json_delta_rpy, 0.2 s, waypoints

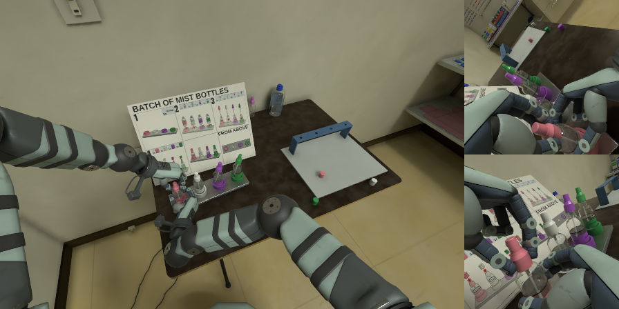R 496 183 56, 73 63 -24, 65 -76 0, 26, tips 13 20 104, 20 57 104, 6 58 105, -8 37 46. L 494 182 102, 1 1 -100, -40 91 0, 13, tips 13 -25 104, 20 -52 105, 5 -51 105, -8 -36 47. Base. Head 0 48. Camera 134 3 661, 67 0 -75, 0 -100 0

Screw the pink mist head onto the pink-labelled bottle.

{"right": {"position": {"x": -0.9, "y": -1.1, "z": 0.1}, "rotation": {"roll": 0.0, "pitch": 0.0, "yaw": 0.3}, "grip": 0.14, "thumb": {"thumb_x": 0.0, "thumb_y": 10.5, "thumb_z": -3.0}, "index": {"index_x": 0.0, "index_y": -3.0, "index_z": -0.5}, "middle": {"middle_x": -0.5, "middle_y": -4.5, "middle_z": -1.0}, "ring": {"ring_x": 0.0, "ring_y": -0.4, "ring_z": 0.4}}, "left": {"position": {"x": -0.1, "y": 0.1, "z": 0.0}, "rotation": {"roll": 0.0, "pitch": 0.1, "yaw": -0.3}, "grip": 0.00, "thumb": {"thumb_x": -1.5, "thumb_y": -9.5, "thumb_z": -3.0}, "index": {"index_x": -1.0, "index_y": 7.0, "index_z": -2.5}, "middle": {"middle_x": 0.0, "middle_y": 4.5, "middle_z": -2.0}, "ring": {"ring_x": 0.0, "ring_y": 0.8, "ring_z": 0.6}}, "base": {"forward": 0.0, "left": 0.1, "turn_left": 0.0}}
